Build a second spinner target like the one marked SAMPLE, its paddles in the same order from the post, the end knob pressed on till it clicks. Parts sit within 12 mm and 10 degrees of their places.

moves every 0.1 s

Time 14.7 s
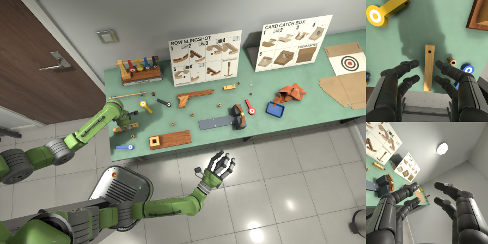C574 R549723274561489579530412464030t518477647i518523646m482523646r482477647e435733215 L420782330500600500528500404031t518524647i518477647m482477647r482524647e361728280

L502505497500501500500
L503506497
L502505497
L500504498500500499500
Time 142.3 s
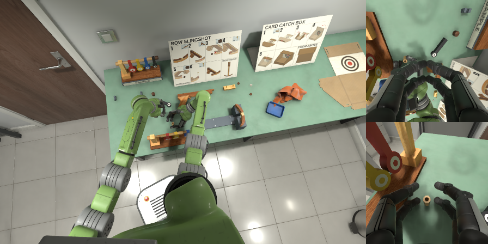C574 R484791333431561461451500587030t518477647i518523647m482523647r482477646e514722287 L470760344521593529483474595000t519506646i518493646m482492646r482505646e435705251

hold
hold
hold
hold
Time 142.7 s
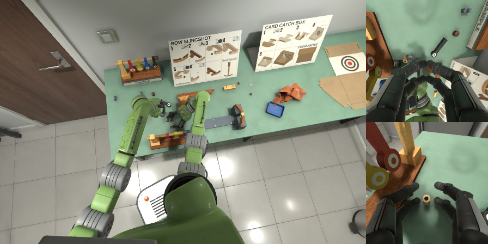C574 R484792333431562462451500587030t518477647i518523647m482523647r482477646e514722287 L470760344521593529483474595000t519506646i518493646m482492646r482505646e435705251

R500499498
R501499498
hold
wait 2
Rt500504500i500496500m500496500r500503500
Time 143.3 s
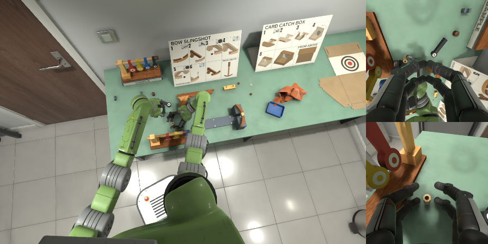C574 R485792333431562462451500587030t518477647i518523647m482523647r482477646e515722287 L470760344521593529483474595000t519506646i518493646m482492646r482505646e435705251

Rt500505500i500495500m500495500r500504500
Rt500505500i500495500m500495500r500504500
Rt500505500i500495500m500495500r500504500
Rt500505500i500495500m500495500r500504500 Lr500497498
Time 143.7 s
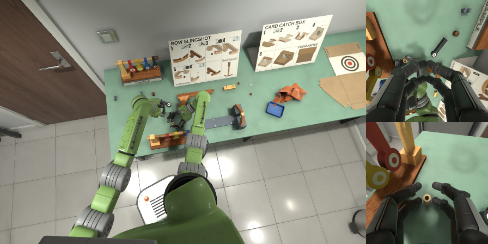C574 R485792333431562462451500587020t518482647i518518647m482518647r482481646e515722287 L470760344521593529483474595000t519506646i518493646m482492646r482505646e435705251

Rt500505500i500495500m500495500r500504500
Rt500505500i500494500m500494500r500504500
Rt500505500i500494500m500494500r500504500
Rt500505500i500494500m500499500r500499500
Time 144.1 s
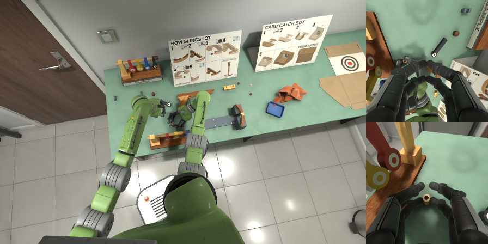C574 R485792333431562462451500587006t518489647i518511647m482513648r482484647e515722287 L470760344521593529483474595000t519506646i518493646m482492646r482505646e435705251

Rt500505500i500494500m500500499
Rt500505500i500494500
Rt500502499i500495498m500492497r500507498
Rt500507496i500488493m500483494r500516495
